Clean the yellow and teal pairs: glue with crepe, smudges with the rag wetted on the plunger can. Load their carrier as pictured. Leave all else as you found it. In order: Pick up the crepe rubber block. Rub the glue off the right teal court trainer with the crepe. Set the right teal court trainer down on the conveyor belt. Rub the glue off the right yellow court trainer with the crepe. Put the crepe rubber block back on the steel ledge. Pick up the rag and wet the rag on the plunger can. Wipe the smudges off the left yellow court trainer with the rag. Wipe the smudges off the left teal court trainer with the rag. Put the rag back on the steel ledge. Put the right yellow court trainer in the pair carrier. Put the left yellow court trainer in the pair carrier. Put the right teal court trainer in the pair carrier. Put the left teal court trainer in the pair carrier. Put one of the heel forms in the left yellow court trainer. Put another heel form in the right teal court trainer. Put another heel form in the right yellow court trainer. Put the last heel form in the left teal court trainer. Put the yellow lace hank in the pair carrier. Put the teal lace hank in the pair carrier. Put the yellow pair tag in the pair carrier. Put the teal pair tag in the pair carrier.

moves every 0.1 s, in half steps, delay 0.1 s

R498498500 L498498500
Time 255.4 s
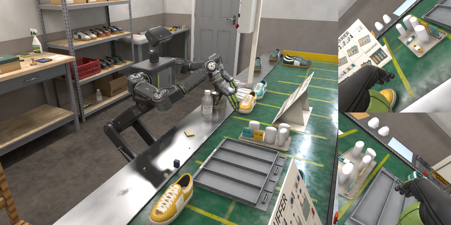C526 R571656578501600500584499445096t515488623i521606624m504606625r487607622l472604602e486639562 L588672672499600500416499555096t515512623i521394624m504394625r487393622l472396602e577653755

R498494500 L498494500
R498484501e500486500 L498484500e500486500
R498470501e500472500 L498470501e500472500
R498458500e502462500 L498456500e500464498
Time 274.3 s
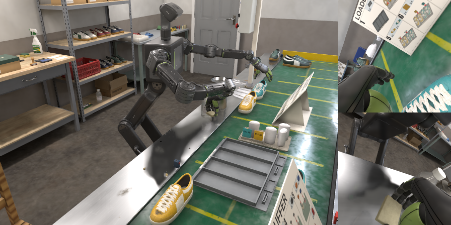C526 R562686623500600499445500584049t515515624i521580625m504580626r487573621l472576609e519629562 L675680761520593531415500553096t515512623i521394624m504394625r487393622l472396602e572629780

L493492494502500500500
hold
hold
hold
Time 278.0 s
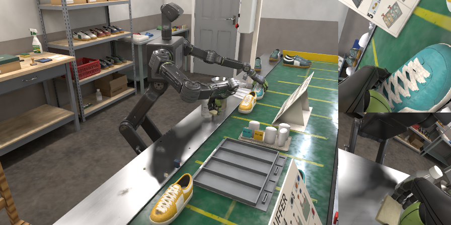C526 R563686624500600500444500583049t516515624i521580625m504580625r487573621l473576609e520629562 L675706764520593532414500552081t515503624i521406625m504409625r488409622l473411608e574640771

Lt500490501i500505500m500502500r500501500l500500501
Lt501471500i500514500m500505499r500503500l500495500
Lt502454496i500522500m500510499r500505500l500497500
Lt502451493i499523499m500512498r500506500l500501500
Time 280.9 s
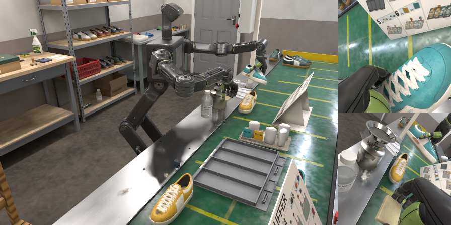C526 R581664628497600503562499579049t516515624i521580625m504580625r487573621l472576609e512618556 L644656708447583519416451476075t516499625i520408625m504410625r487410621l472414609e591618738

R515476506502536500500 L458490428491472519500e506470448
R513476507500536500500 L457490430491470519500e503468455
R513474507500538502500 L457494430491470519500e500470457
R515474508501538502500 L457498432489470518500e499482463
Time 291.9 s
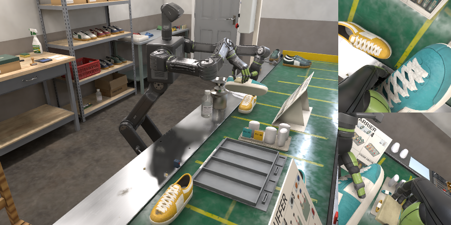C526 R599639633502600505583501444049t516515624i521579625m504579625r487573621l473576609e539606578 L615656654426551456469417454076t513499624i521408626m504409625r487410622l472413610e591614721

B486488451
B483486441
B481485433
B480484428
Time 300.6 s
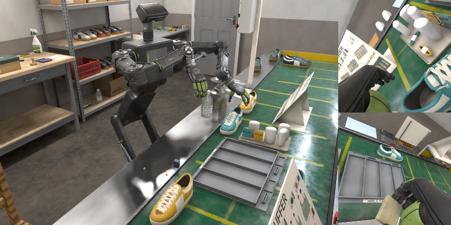C526 R535639580505600503546500411049t515515624i521579625m504579625r487573621l473576609e457606560 L608683657515596522415501552096t514511623i521398625m504396625r488395622l472397603e582611735

Rt500524495i499486498m501490498r500500501 L559490597486500509500
L561490597486500509500
L561492597488500507500
L561492597488500507500
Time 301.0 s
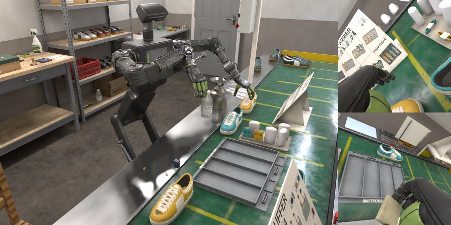C526 R534639580505600503546501411049t515515624i521579625m505580625r487573622l473576609e457606560 L621682677508599512415500553096t514511623i521398625m504396625r488395622l472397603e571609755

L559490597486500509500
L558490592486500509500
L548490575490500506500
L534492556493500504500
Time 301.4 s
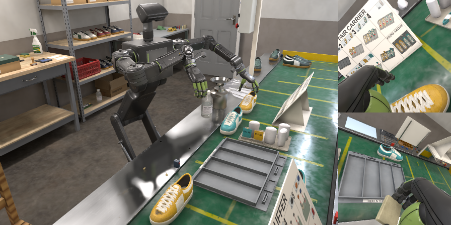C526 R535639580505600503546500411049t515515624i521579625m505580625r487573622l473576609e457606560 L634680697502600502415500552096t514511623i521398625m504396625r488395622l472397603e564608763

L515496530
hold
L498496500
hold
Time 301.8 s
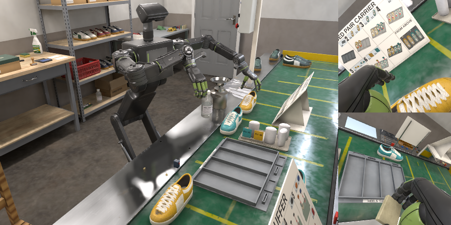C526 R534639580505600503546501411049t515515624i521579625m505580625r487573622l473576609e456606560 L637680702500600500415500553096t514511623i521398625m504396625r488395622l472397603e563608764

Rt502524495r500501500
hold
hold
L496498499
Rm500490497r500499500 L494498499
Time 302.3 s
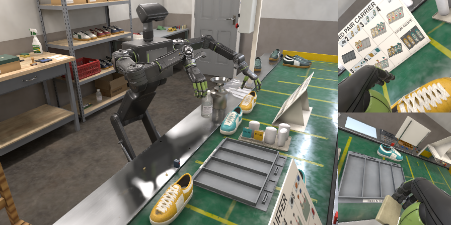C526 R535639580505600503546501411049t515515624i521579625m505580625r487573622l473576609e456606560 L637680702500600500415500553096t514511623i521398625m504396625r488395622l472397603e563608764

hold
hold
hold
Ri500486498r500501500 L497520503t501501500i500496499m500498501r500498500l500499499
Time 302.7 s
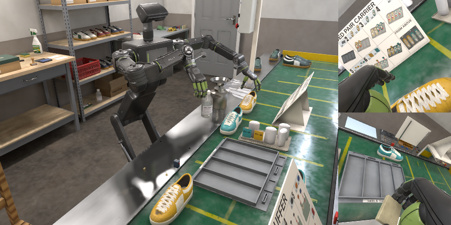C526 R535639580505600503546501411049t515515624i520579625m504580625r487573622l473576609e456606560 L637680702500600500415500553096t514511623i521398625m504396625r488395622l472397603e563608764

L497542505500498500500
L497556503m500498500
Rr500499500 L498560501500498500500l501501501
L498564501
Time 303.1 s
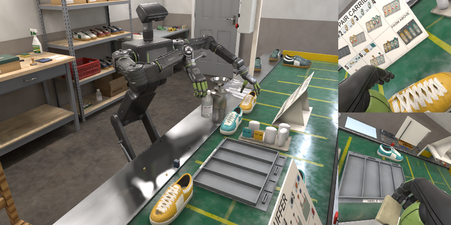C526 R535639580505600503546500411049t515515624i521579625m504580625r487573622l473576609e457606560 L637691703500600500414500551096t515512623i521394624m504394625r488393622l472396602e566609761

L496564501l500500501
L496554499l500499499
L496542499
L498522501
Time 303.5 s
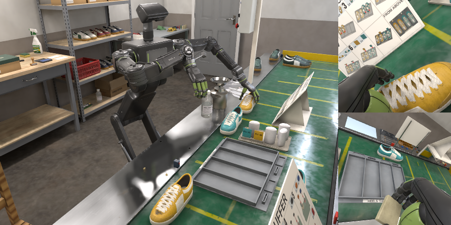C526 R535639580505600503546501411049t515515624i521579625m504580625r487573622l473576609e456606560 L637704703500600500414500551096t515512623i521394624m504393625r488393622l473398604e570611757

L498506501
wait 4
L498496500
hold
L498496500
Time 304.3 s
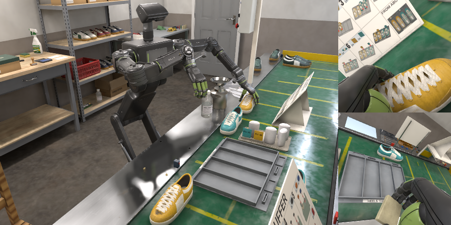C526 R535639580505600503546501411049t515515624i521579625m504580625r487573622l473576609e456606560 L637705703500600500414500551096t515512623i521394624m504393625r488393622l473399604e570612756

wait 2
Lt500496501i500509501m500505500r500505500l499505503
hold
Lt500493501m500505500r500504500l499505502
Lt500494500i500505500m500505500r500504500l500505502
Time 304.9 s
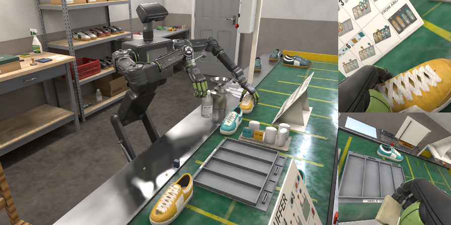C526 R535639580505600503546501411049t515515624i521579625m504580625r487573622l473576609e456606560 L637705703500600500414500551091t516507624i521403625m504398625r488398622l473405607e570612756

Lt499495500i500505500m500505500r500504500l500505502
Lt499495500i500505500m500505500r500504500l500506501
Lt500494500i500505500m500505500r500504500l499500500
Lt500499500i500506500m500505500r500505500l500499500
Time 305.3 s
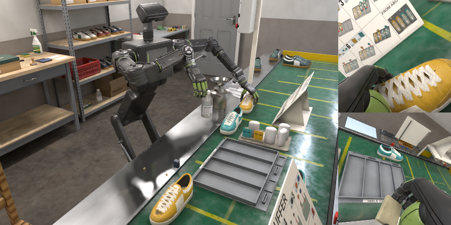C526 R535639580505600503546501411049t515515624i521579625m504580625r487573622l473576609e456606560 L637705703500600500414500551080t515502624i521409625m504405625r488403622l473411609e570612756

Li500501500m500505500r500505500
Lm500505500r500505500
Lm500505500r500505500
Lm500505500r500505500
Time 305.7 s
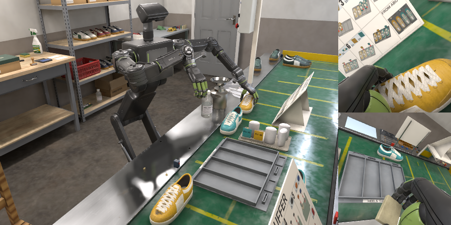C526 R535639580505600503546501411049t515515624i521579625m504580625r487573622l473576609e456606560 L637705703500600500414500551079t515503624i521409625m504410625r488410622l473410609e570612756

Lt500489501i500506501m500502500r500506500
Lt501471500i500515500m500506499r500503500l500501500
Lt502454495i500523499m500510499r500505500
Lt503451493i500525498m500512499r500506500l499501500
Lt503451492m500513498
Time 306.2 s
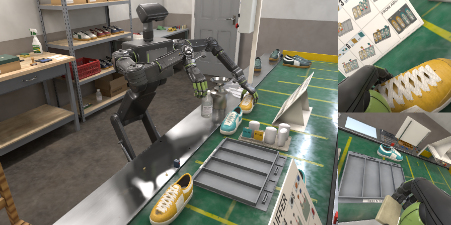C526 R535639580505600503546500411049t515515624i521579625m504580625r487573622l473576609e456606560 L637705703500600501414500552074t515500624i521411625m504412625r488411622l473411609e570612756

Lt502451492
Ll500501500
Li499525497
hold
R490504498500504498500 L498482500
R481516495501512494500e483494494 L498454500e496498507
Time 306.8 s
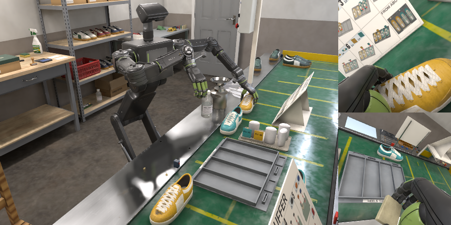C526 R534639580505600503545500411049t515515624i521579625m504580625r487573622l473576609e456607560 L637704703499600501414499552074t517500625i520411625m504412625r487412622l473412610e570611756

R467530490502520490500e472498489 L496420499e491494512
R456538487503528486500e468516488 L492394498e471484536
R450546486503532486500 L483386486500498502500t498452492r501506500l500499500
R450548484503534486500 L470398462503496505500
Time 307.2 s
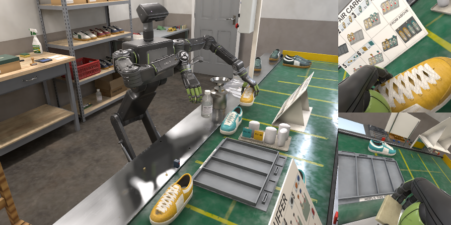C526 R527647577515599503527499404049t515515624i521579625m504580625r487573622l473576609e449610557 L636685702499600501414499551074t517500625i520411625m504412625r487412622l473412610e564608763

R454548485503532486500 L458418436504494509500
R454548485501532486500 L447442419505492512500
R460542488499528487500 L440458409505490512500
R467532490498522491500 L436468408507490512500
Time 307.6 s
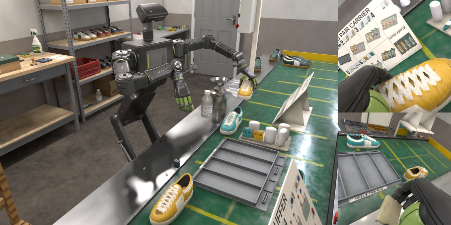C526 R518658574525597499504498400049t515515624i521579625m504580625r487573622l473576609e441618556 L625672686492600504411491545074t516500625i520411625m504412625r488411622l473411609e568608760

R479520495499514496500 L436472408507490514500
R490506500500506498500 L438474407505490514500e547498433
Rt503525495m499490498r501500500e502498500 L436476406505490514500e545492424
L436476408505490514500e543492418
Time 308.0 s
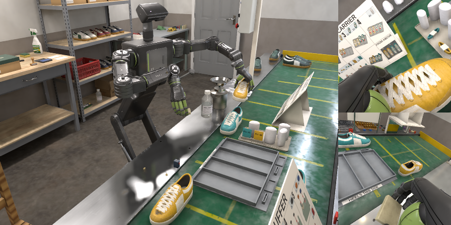C526 R516660573528596497498498400049t515515624i521579625m504580625r487573622l473576609e440620557 L612667666482598507410480538074t516500625i520410625m504412625r488411622l473411609e577608746

L436478408505492514500t499452492i501526498r500506500e540496413
L436480406504492515500e533496405
L436484408504490515500e528496402
Rt500524495 L434488408505490514500e521490398
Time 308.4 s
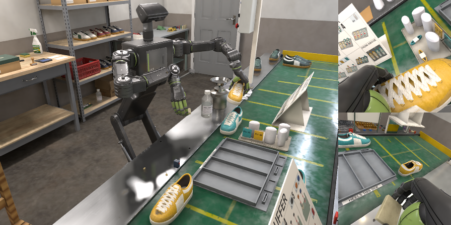C526 R516660573527596497498498400049t516515624i521579625m503579625r488572621l473576609e440620556 L599664646470595509410469530074t515500625i521411625m504411625r488411622l473411609e584607726

L434490408505490514500
L436492406503490513500
L436496406503490515500
L436498408503490515500
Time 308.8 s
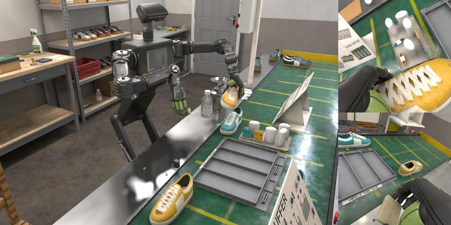C526 R516660573527596497498498400049t516515624i521579625m503579625r487572621l473576609e440620556 L585663626460591510412459522074t515500625i521410625m504411625r488411622l473411609e586606704

L436500408503492515500
L436504408503492515500e479504398
L435506410501490515500e473502401
L435508410501490513500
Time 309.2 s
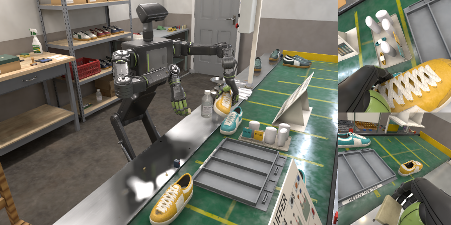C526 R516660573527596497498498400049t516515624i521579625m503579625r487572621l473576609e440620557 L571664606449586508416448515074t515500625i521410625m504411625r488411622l473411609e582607682

R498498501 L437510411501490513500
L438510409501490515500
L437510411501490515500
L437510413501490515500
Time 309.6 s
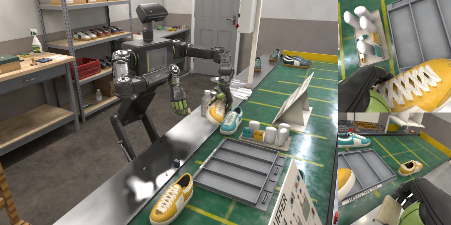C526 R516660573527596497498498400049t516515624i521579625m503579625r487572621l473576609e440620556 L558667585440580506421439508074t515500625i521410625m504411625r488411622l473411609e572611662

L445508423499490512500
L457506440498492510500
L474502463499496506500
Rt499524495m501490498 L489498487
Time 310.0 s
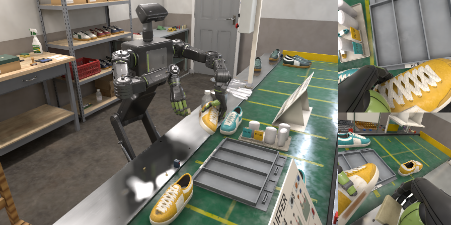C526 R515660573527596497498498400049t516515624i521579625m503579625r487572621l473576609e440620556 L548669571434575503425433504074t515500625i521410625m504411625r488411622l473411609e560614649

hold
L501496504498498500500
hold
Rt501523496r501498499
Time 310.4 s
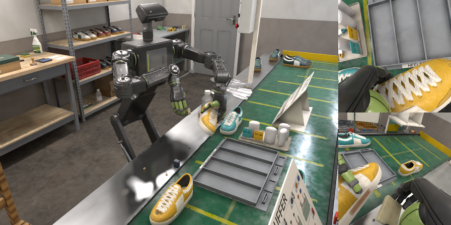C526 R516660573527596497498498400049t514515624i521579625m504580625r488573622l473576609e440620556 L548669571434575502425434504074t515500625i521410625m504411625r488411622l473411609e559614648

R510496502500502498500e510488500
R532492504502504499500e532476504
R548494505502506499500t502524495i499487498r500499500e546478507
R550500504
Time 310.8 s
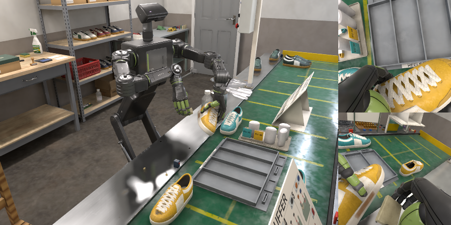C526 R521660573528596498496499400049t514515624i521579625m504579625r488572621l473576609e446616557 L547669571434575502425434504074t515500625i521410625m504411625r488411622l473411609e559613648

R538510503500504500500
R520518503t502526495 L499496504
R505516503
R500506502
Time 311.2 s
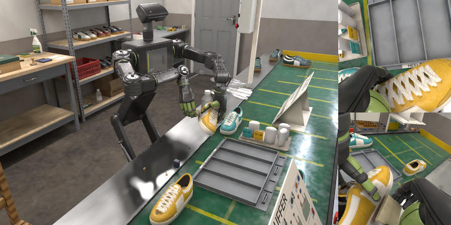C526 R527663573528596498494499400049t515515624i520579625m504579625r488572621l473576609e451618559 L548669571434575502425434504074t515500625i521410625m504411625r488411622l473411609e559614649

R500500502
hold
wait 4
R501496504
hold
